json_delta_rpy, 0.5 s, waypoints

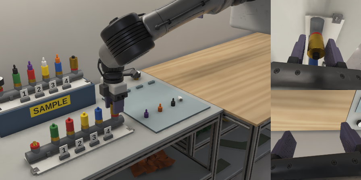R 380 -202 1057, 0 0 -100, 0 100 0, 94. L 349 419 847, 0 0 -100, -97 24 0, 41. Base. Camera -408 1152 1428, 60 -67 -44, -75 -66 -1

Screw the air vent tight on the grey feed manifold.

{"right": {"position": {"x": 0.0, "y": -0.1, "z": 0.2}}, "left": {"position": {"x": -0.1, "y": 0.0, "z": 0.0}, "grip": 0.01}, "base": {"forward": 0.0, "left": -0.1, "turn_left": 0.0}}
